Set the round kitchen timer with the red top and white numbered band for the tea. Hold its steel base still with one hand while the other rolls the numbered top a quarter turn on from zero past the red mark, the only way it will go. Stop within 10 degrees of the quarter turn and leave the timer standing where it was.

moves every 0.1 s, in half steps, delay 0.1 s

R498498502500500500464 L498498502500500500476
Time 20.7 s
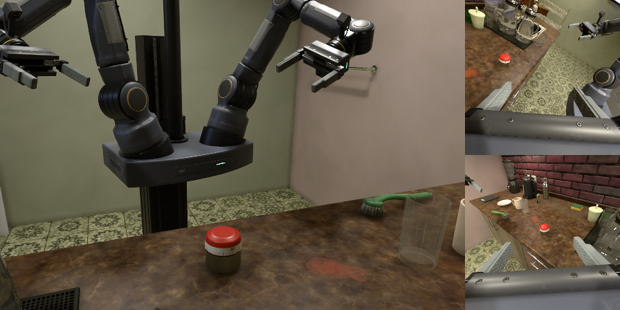C517 R420515417584536460459496409110e407450493 L539513458422543454439467572110e546460547

R504500499500496500500 L496502499498500502500
R513502494502490500500 L491508491495498505500
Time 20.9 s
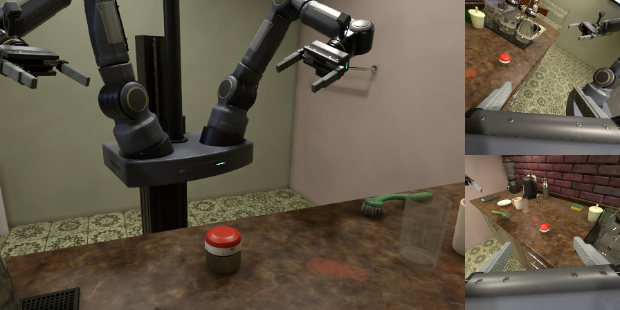C517 R420515416585536461460496409104e407450493 L538514457422542454439467572110e546460547

R527506488502480502500 L485518478491494511500
R540510481502472502500 L477528467486492516500
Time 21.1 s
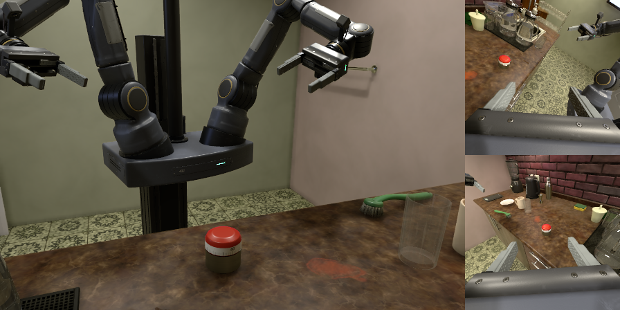C517 R423515415587537467466497406076e405451490 L537515455421538451439467572086e547461545

R547514476504468503500 L472536459484490516500
R549514473503466506500 L470538456486488516500
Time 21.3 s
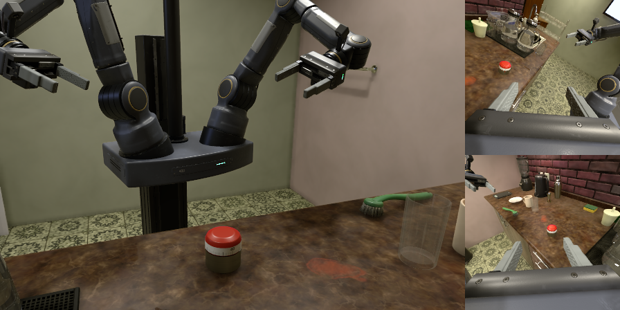C517 R428517412590538479478498403074e401452485 L534519450421530446439468572086e550462542

R553514473501464506500 L470540454486484514500
R553516473501466506500 L472540453487482512500
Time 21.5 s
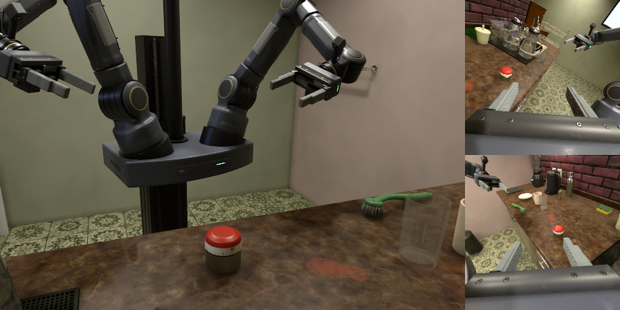C517 R433519409591540491491498400074e398454479 L531524445423523441437468570086e552465539

R554518469499468508500 L469544452489482510500
R556518466499470510500 L471544451491482505500
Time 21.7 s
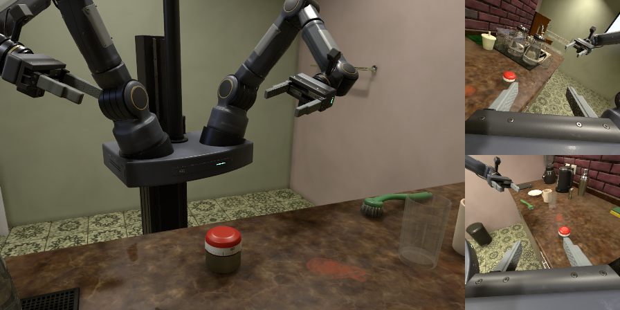C517 R439521405590543503504499400074e396457471 L527529439426517435433468567086e555468535

R558520466498470512500 L471546449492482501500
R562522464496470515500 L469548448494480499500
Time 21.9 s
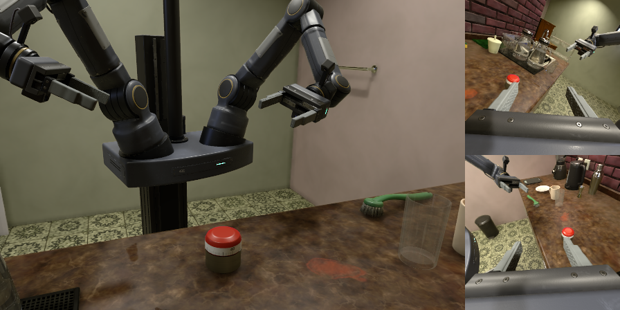C517 R446523401587547513516499401074e395460464 L524534433431514429429470564086e557471531

R563524459494472515500 L469548450496480497500
R565526459492474517500 L471548449497482492500
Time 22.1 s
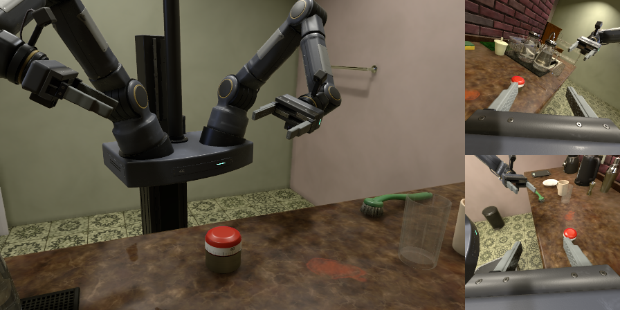C517 R453526397582552522527498404074e396464456 L521539428436514424424471558086e558474526

R563526459490476519500 L471546449499484490500
R567528457488478520500 L471548447500484488500
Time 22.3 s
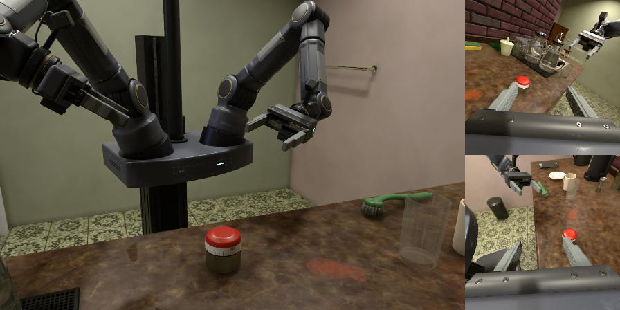C517 R460529392576559528536497407074e399468448 L518545422442516420420474554086e559477520

R567532457487480520500 L471548447500484486500
R567534457487482522500 L473548449502484484500
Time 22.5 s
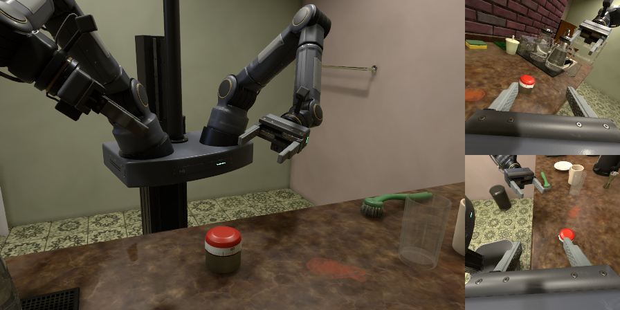C517 R467533387569566531544496410074e405472441 L514550416447519417416478549086e558480515

R567534457485484522500 L473546449502486484500
R567536459485486524500 L473546447504488483500
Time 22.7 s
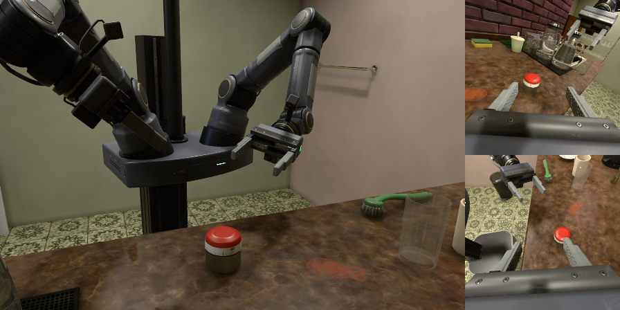C517 R474537382561573531550496413074e411477435 L511555410453523415412483545086e555483509

R565542461483488524500 L473546447504488481500
R562546464483488524500 L475542447504488481500
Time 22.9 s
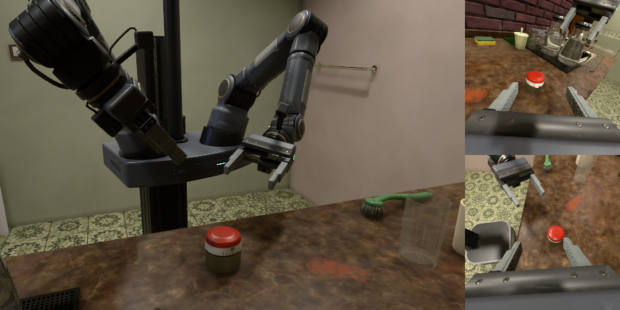C517 R481541377553580530554496416074e419481431 L509561404458527413409489541086e551485502

R557548472485490524500 L475538449504488481500
R546548484489492524500 L482530452502490484500
